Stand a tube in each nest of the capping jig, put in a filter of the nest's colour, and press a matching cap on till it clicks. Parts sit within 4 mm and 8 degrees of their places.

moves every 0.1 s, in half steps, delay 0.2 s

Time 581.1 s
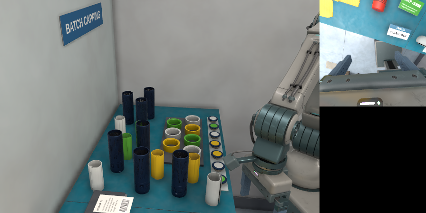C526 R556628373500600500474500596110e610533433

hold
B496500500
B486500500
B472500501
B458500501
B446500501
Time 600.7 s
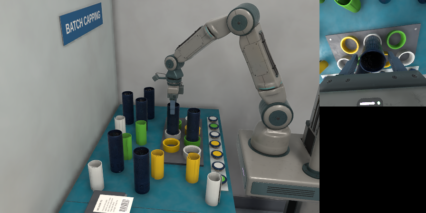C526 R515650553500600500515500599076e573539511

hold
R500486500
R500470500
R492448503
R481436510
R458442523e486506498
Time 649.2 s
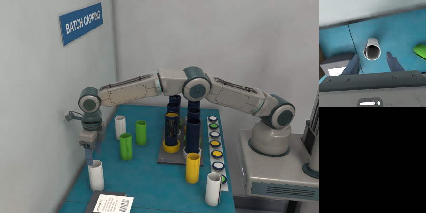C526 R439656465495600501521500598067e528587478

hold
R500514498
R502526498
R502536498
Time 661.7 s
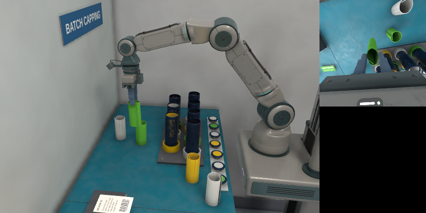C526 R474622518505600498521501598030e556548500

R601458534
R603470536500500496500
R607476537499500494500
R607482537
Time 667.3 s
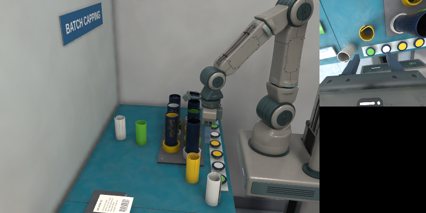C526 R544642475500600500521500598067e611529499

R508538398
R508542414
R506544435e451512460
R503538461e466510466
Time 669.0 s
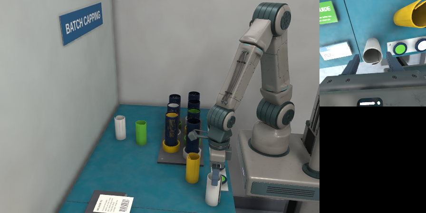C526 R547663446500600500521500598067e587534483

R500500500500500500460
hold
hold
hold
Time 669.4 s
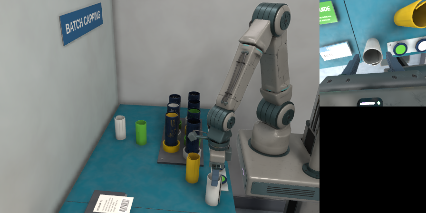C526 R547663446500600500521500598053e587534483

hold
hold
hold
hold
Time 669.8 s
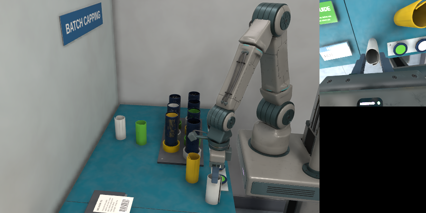C526 R547663446500600500521500598034e587534483

hold
R502488502
R500472502500500498495
R499442506
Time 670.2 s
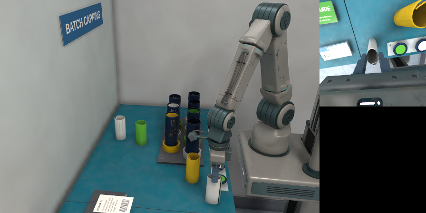C526 R547663446500600500521500598030e587534483

R498420514500500496500
R495404529500500496500
R491402543499500494500
R487406556499500494500
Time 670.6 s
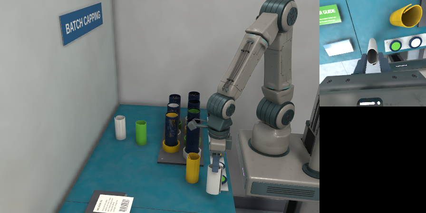C526 R547651448502600499521500598029e594532488

R484414568499500494500
R483424577500500496500
R480430585500500496500
R479438589499500494500
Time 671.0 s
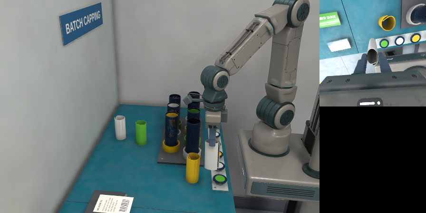C526 R544632460505600498521501598029e607529496

R477442593
R477448595501500494500
R477452597
R476456600500500496500
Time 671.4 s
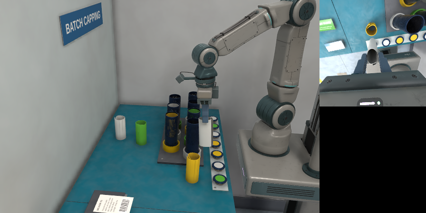C526 R539620478508600497521501598029e614529501

R476458600500500496500
R477464597499500494500
R479474593499500494500
R481490579499500494500
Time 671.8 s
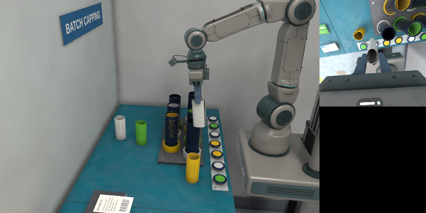C526 R535612495511599497521501598029e614529502

R487504562
R490516537502500498500
R496520519
R498514504
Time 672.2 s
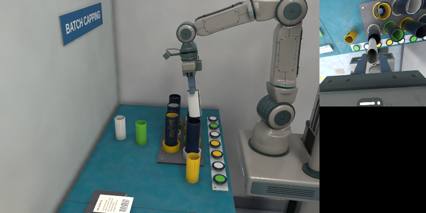C526 R531609513515599496521501598029e608529502

R500506500
hold
hold
R500510498
R500518498
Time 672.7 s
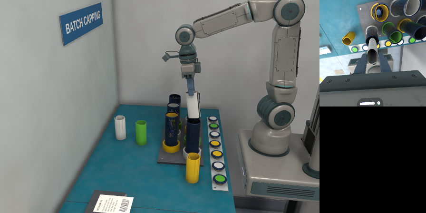C526 R531612514515599497521500598029e606529502

R498520498
R498516500
R496514500
R494514501
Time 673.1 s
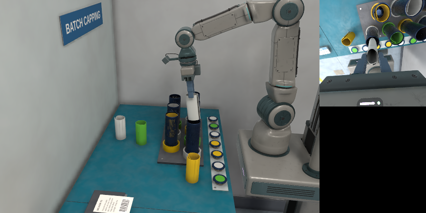C526 R531614514515599497521500598029e605529502

R496514500500500502500
R504516500501500506500
R516522498502500516500
R524532495505500522500
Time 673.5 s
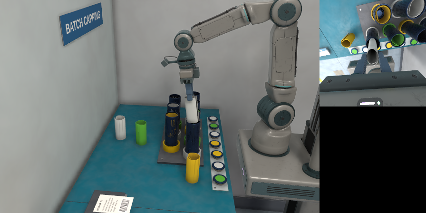C526 R530617514515599497521500598029e604530502

R522552495504500520500
R514570496504500514500
R504584500
R502582500
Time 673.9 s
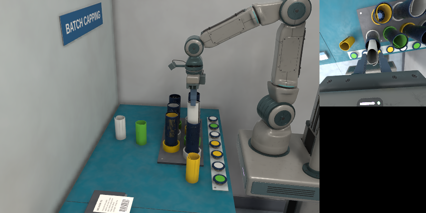C526 R534624513503600499521500598029e612529502

R500564500
R500540500500500500538
R500516500
hold
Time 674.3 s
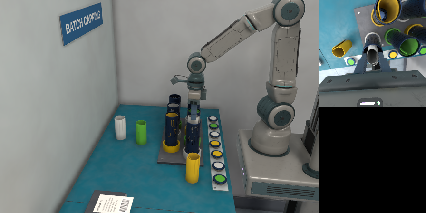C526 R534640513500600500521500598029e605529502

R500500500
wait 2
R500488498
R499476490
R498470468
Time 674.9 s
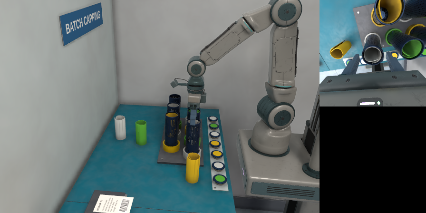C526 R534642513500600500521500598067e604530502

R495476442
R492484416
R492494398
R493508394
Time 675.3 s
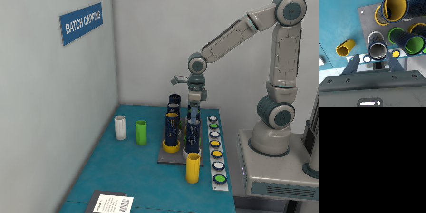C526 R534637507500600500521500598067e607529501

R494524400
R494544416
R494562434
R497572458
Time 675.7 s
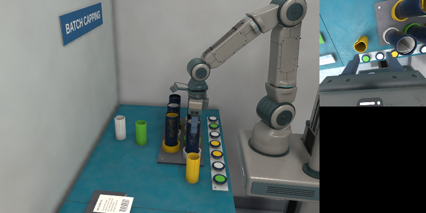C526 R533638487500600500521500598067e604529499

R499572476
R501556490
R500536496
R500516500
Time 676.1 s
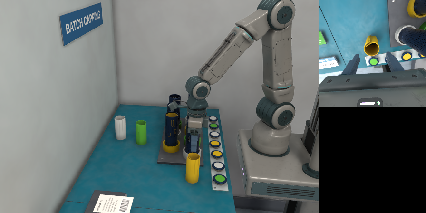C526 R532651477501600500521500598067e593531494

hold
hold
R498512502
R498526502
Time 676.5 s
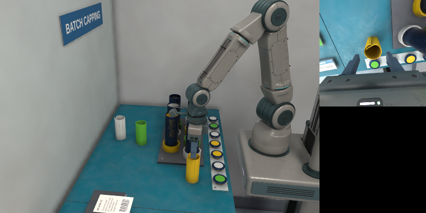C526 R532656476500600500521500598067e589532493

R498536502
R500532500
R500522502
hold
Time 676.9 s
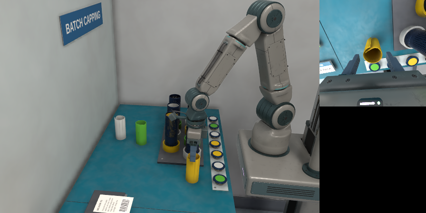C526 R532661477500600500521500598067e585533492

R500502500
hold
R500500500500500500460
hold
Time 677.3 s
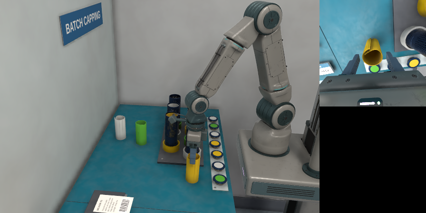C526 R532663477500600500521500598067e583534491

hold
hold
hold
hold
hold
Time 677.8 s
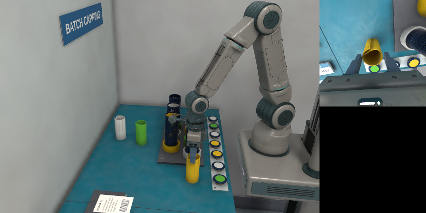C526 R531663477500600500521500598049e583534491

hold
hold
hold
hold
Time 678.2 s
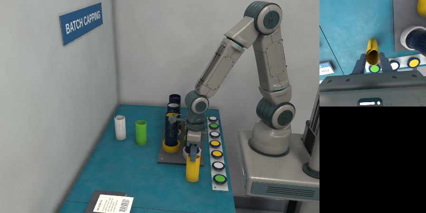C526 R531663477500600500521500598033e583534491

hold
R502486500
R502468500500500500495
R502438500500500498500
R500414500
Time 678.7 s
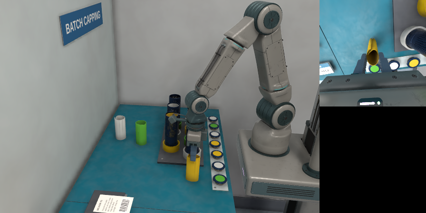C526 R532663477500600500521500598030e584534492

R500394502500500496500
R503386506500500496500
R502384516499500494500
R501388526
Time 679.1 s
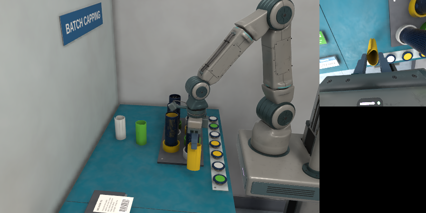C526 R532647477502600499521500598029e596531495

R503396542499500494500
R505404558
R505416576500500496500
R505430590500500496500
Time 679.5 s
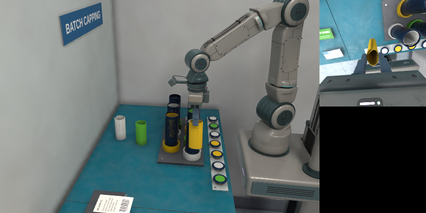C526 R532624482504600499521500598029e608529499

R506448602499500494500
R505464608
R505478612500502496500
R506486614500502496500
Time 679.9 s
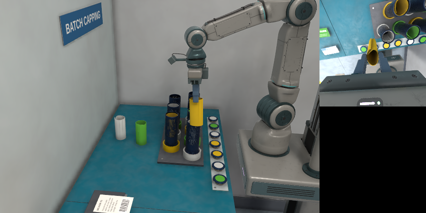C526 R533610499507600498520501598029e615529502

R506496616500500496500
R506500616500500496500
R508504616500500496500
R506504616502500496500
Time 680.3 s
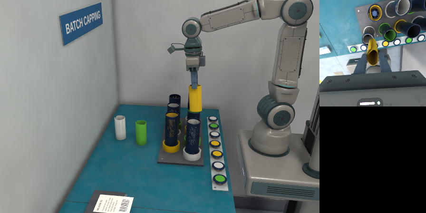C526 R534606521510599497521501598029e613529503

R506508616502500496500
R505510612500500496500
R506514600500500496500
R506516584
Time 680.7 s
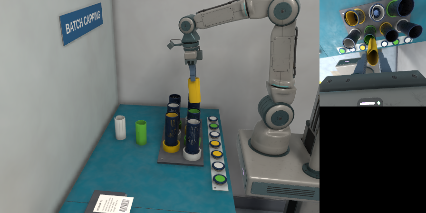C526 R536607542512599497521501598029e604530505

R505518556502500498500
R502516530
R499510512
hold
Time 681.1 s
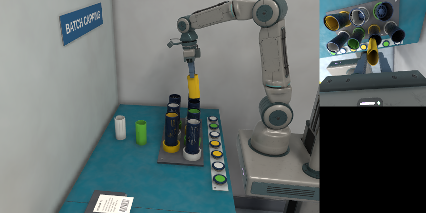C526 R537610561515599496521501598029e594531509

hold
hold
R500510500
R500518500
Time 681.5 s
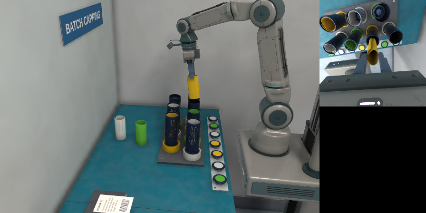C526 R537612564515599497521500598029e592532509

R500522500
R498516500e487504495
R496514500
R492514501
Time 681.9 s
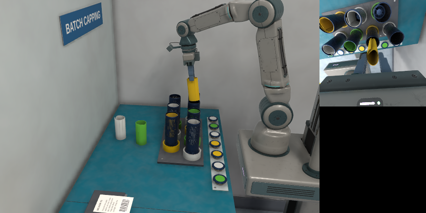C526 R537615564515599496521500598029e592532509

R498514502500500502500
R504516500501500506500
R516522496504500516500
R523532493505500522500
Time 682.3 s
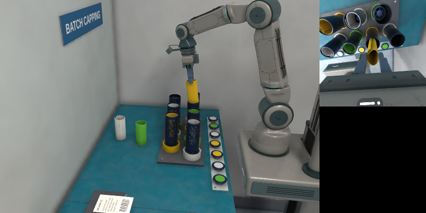C526 R536618564515599497521500598029e589533509

R522552495504500520500
R512570499502500514500
R502584500
R500580500
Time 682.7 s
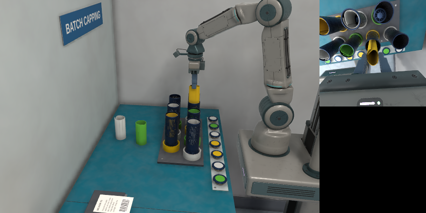C526 R540626563502600499521500598029e597531508

R502562500
R500540500502500500538
R500518500
hold
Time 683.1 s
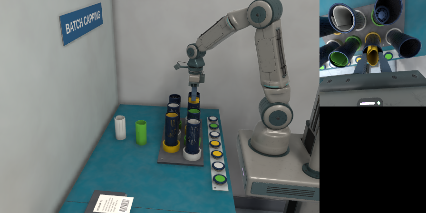C526 R541640563501600499521501598029e591532510

hold
hold
hold
hold
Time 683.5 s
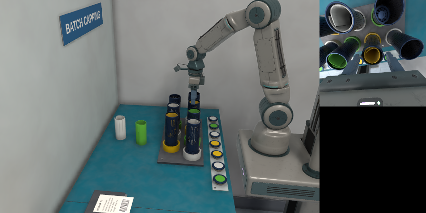C526 R540642563501600500521500598067e589533510

hold
R496488498
R487478495
R464474488
R439478481
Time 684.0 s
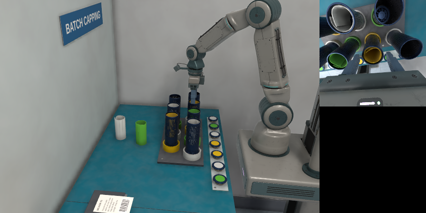C526 R540640563501600500521500598067e590533510

R412484474
R396490470
R389496469
R387498467
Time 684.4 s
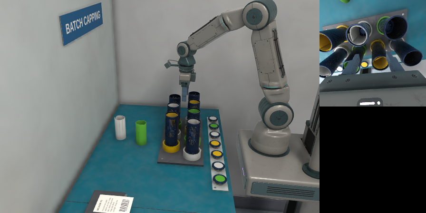C526 R527636559501600500521500598067e586534509

R389502467500500502500
R389506467
R391516467
R393528469
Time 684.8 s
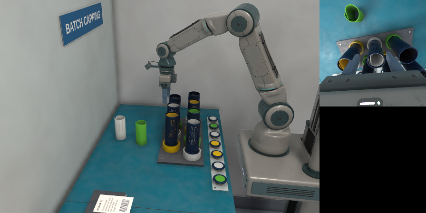C526 R504636552501600500521500598067e572539508

R404544471
R417558476
R442566485
R463568490e455538497
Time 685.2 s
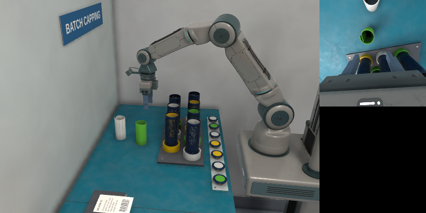C526 R486641547501600500521500598067e557548507

R483554496e471526495
R494536499
R500518500
hold
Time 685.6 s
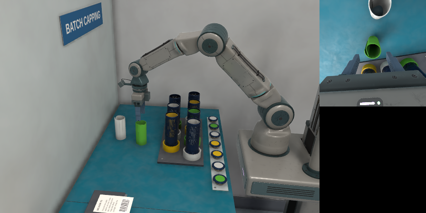C526 R477654544501600500521500598067e547556507

hold
hold
R500512500
R502524500
R502534500
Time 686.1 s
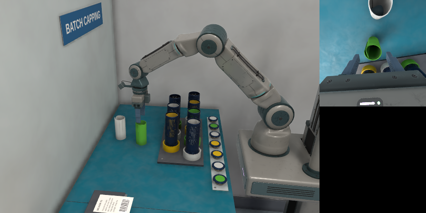C526 R477656544500600500521500598067e546557507

R500532502
R500522500
R500510500
hold
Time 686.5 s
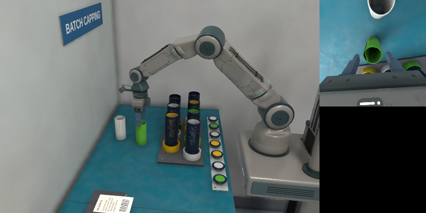C526 R477661544500600500521500598067e544559508

R500500500
R500500500500500500460
hold
hold
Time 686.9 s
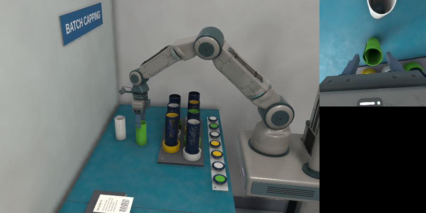C526 R477663544500600500521500598067e544559508

hold
hold
hold
hold
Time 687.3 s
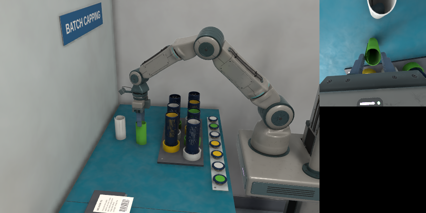C526 R477663544500600500521500598039e544559508

hold
hold
hold
R500488500500500500495
